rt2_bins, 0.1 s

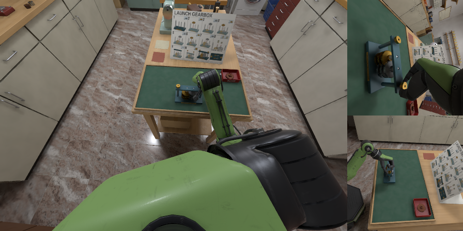R 484 -303 128, 6 -54 -84, 96 25 -9, 9, tips 15 30 124, 16 64 125, 6 43 73, -10 40 65. Base. Camera 110 -18 639, 43 -13 -89, -29 -96 0

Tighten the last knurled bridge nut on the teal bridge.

0 128 128 128 150 122 94 255 128 130 127 128 126 127 128 128 127 128 128 128 128 128 128
